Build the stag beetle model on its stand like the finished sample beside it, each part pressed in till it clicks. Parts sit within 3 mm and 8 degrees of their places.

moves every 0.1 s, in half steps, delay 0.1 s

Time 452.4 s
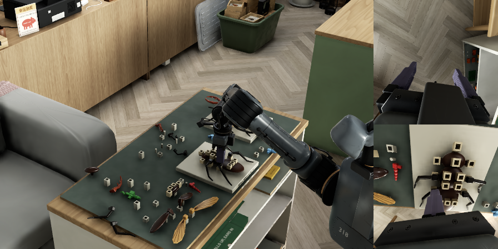C532 R541799655500600500531500595000e546700585 L550854482500600500446500584094e635829476

R500534500501500501500
R500538500
R501540499
R503502497500500500510
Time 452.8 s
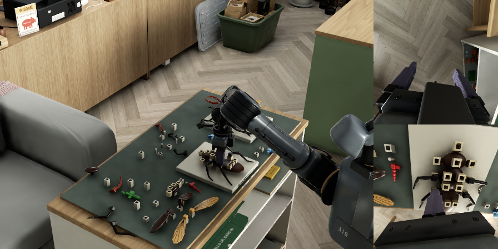C532 R541800655500600500531500595000e546700585 L550854483500600500446500584094e635829476

R503502497500500500505
hold
hold
hold
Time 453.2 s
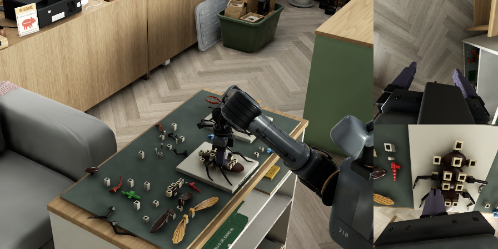C532 R541800656500600500532500595010e546700585 L550854483500600500446500584094e635829476

hold
hold
R501496501
R501488501
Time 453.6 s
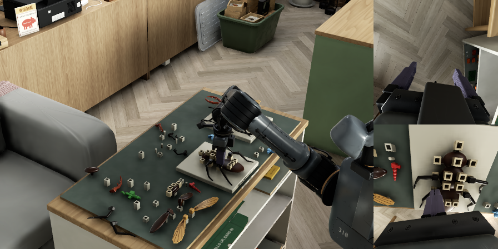C532 R541800655500600500531500595000e546700585 L550854482500600500446500584094e635829476

R500480500
R500478500
R500484500
hold
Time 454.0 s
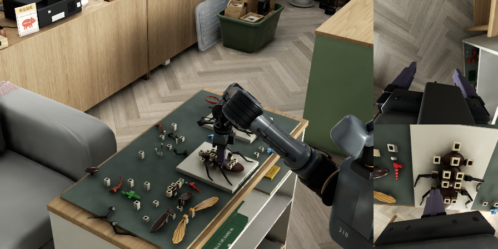C532 R541796655500600500531500595000e548698584 L550854482500600500446500584094e635829476

hold
hold
R474490478506506506517
R447484454513510510500
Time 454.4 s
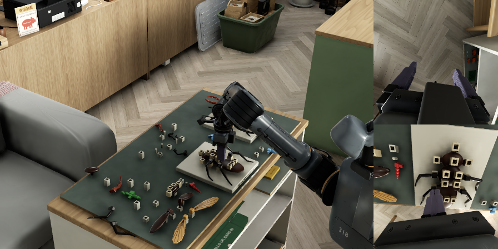C532 R539794654498600502533499594000e548698581 L550854483500600500446500584094e635829476

R425494436517514514500
R414510425520518517500e510514392
R410516421523518517500e512524387
R410516421523518517500e517534388
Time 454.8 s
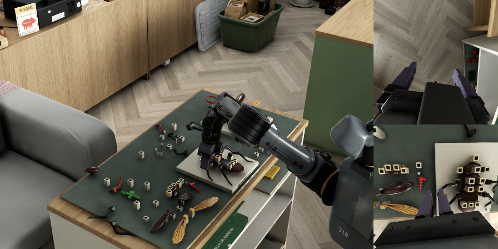C532 R521795638488598518545489589017e550701558 L550854482500600500446500584094e635829476

R410516421521518518500
R410516421521518518500
R408514422521518518500
R410514421521518518500
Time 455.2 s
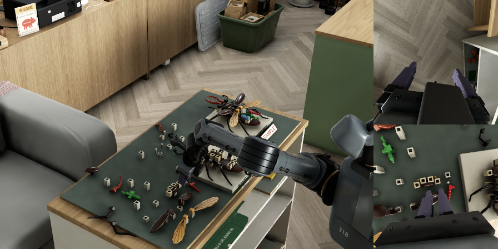C532 R501799620480591536559482579017e555712536 L550854482500600500446500584094e635829476

R411514422521518518500e526552433
R411514422521518518500e522550446
R411512422521518518500
R411512422521518518500
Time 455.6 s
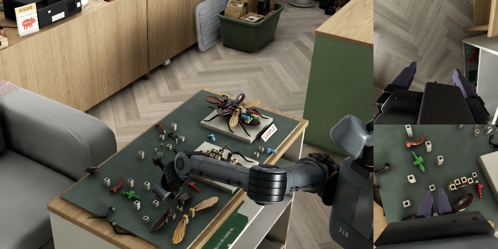C532 R481802603474580554571478567017e559724523 L550854482500600500446500584094e635829476

R411512422523518519500
R412514421523518519500
R412514421521518518500
R417514425519518518500
